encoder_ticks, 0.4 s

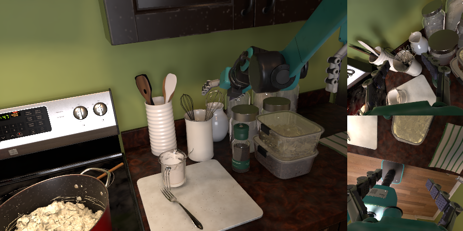R joints 1 5 105 0 90 -1, 479 -187 342, 0 0 -100, 0 -100 0, 116. L joints -16 33 129 -22 37 4, 775 26 279, 83 0 -56, -22 -92 -33, 89. Torso joints 300. Camera 49 390 554, 89 -24 -39, -30 -95 -9
2060,2103,3243,2048,3071,2036,116,1867,2429,3511,1796,2465,2091,89,300

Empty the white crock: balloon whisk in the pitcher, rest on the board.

2060,2103,3243,2048,3071,2036,116,1873,2506,3508,1804,2462,2080,89,300
